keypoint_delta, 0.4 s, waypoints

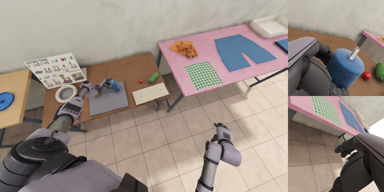R 490 712 31, 24 97 5, 43 -15 89, 96, tips 15 -12 123, 26 105 124, 5 106 125, -16 106 122, -40 102 103. L -291 814 476, 87 48 8, 9 0 -100, 49, tips 16 -14 124, 23 -78 125, 5 -79 125, -12 -43 56, -28 -40 51. Base. Head 28 67. Camera 1629, 0 92 40, 100 0 0

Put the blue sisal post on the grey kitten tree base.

R500500500t500500500i500500500m500500500r500500500l500500500 L500497500498501514501501485t505459487i499517497m500521494r500501501l500500500 B500500500
